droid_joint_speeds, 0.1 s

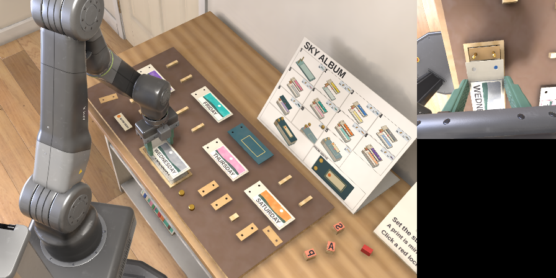R joints 16 34 116 0 30 119, 367 -156 78, 0 0 -100, 71 -71 0, 57. Torso joints 473. Base. Camera -429 -420 1208, 59 9 -80, 15 -99 0

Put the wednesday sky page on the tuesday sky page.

[-0.10, 0.07, -0.02, 0.00, -0.05, 0.10, 0.53, 0.000, 0.000, 0.000, 0.00]
